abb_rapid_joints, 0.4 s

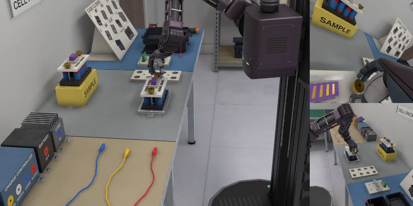R joints 129 26 -147 129 75 -72 150, 430 -186 881, -1 0 -100, 57 -82 -1, 35, tips 13 15 104, 20 62 105, 6 63 105, -8 34 49, -19 34 45. Torso joints 579. Base. Camera 520 1373 1562, -4 -89 -46, -100 8 -5
MoveAbsJ [128.9,26.3,-146.7,128.8,74.8,-72.2,149.9], vmax, fine, tool0;
g_MoveTo 34.7;
Set_thumb [13.2,15.4,104.3];
Set_index [20.2,62.2,104.9];
Set_middle [5.5,63.2,105.0];
Set_ring [-8.0,34.3,49.5];
Set_little [-18.5,34.1,45.0];
Set_torso [578.7];
Set_base [0.0,0.0,0.0];

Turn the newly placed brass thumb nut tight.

MoveAbsJ [129.3,50.5,-146.2,136.9,46.5,-58.0,104.0], vmax, fine, tool0;
g_MoveTo 33.4;
Set_thumb [12.7,16.3,104.4];
Set_index [20.2,62.7,104.9];
Set_middle [5.5,62.2,105.0];
Set_ring [-8.0,33.8,54.2];
Set_little [-18.1,33.2,48.6];
Set_torso [577.7];
Set_base [-0.1,0.0,0.0];
